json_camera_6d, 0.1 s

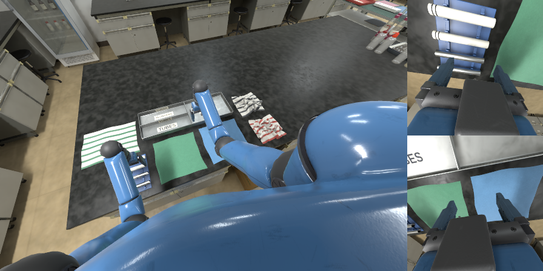R -18 -120 860, 0 51 86, 93 -31 19, 94. L -375 172 746, 0 51 86, 93 -31 19, 94. Base. Head -21 59. Camera 1625, 0 -51 -86
{"right": {"position": [-0.018, -0.120, 0.860], "rotation": [-0.363, -0.799, 0.480, 0.932, -0.312, 0.187], "gripper": 0.094}, "left": {"position": [-0.375, 0.172, 0.746], "rotation": [-0.363, -0.799, 0.480, 0.932, -0.311, 0.187], "gripper": 0.094}, "base": [0.000, 0.000, 0.000], "head": [-0.372, 1.030]}

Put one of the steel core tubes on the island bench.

{"right": {"position": [-0.018, -0.120, 0.859], "rotation": [-0.363, -0.799, 0.479, 0.932, -0.312, 0.186], "gripper": 0.094}, "left": {"position": [-0.376, 0.172, 0.745], "rotation": [-0.363, -0.799, 0.479, 0.932, -0.312, 0.186], "gripper": 0.094}, "base": [0.000, 0.000, 0.000], "head": [-0.372, 1.030]}
